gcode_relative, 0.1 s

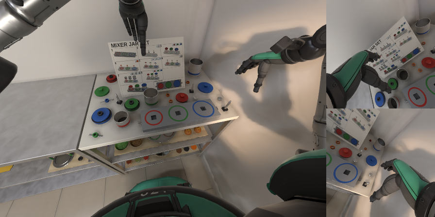R 435 -412 226, 0 1 -100, 100 0 0, 96, tips 15 -12 123, 21 106 124, 4 106 125, -13 107 122, -28 104 102. L 553 -7 333, 0 1 -100, -100 0 0, 96, tips 15 12 123, 21 -106 124, 4 -106 125, -13 -107 122, -28 -104 102. Base. Camera 118 -18 499, 61 -9 -78, -14 -99 1

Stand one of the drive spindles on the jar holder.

M100 (base) 7.5 20.1 -1.8
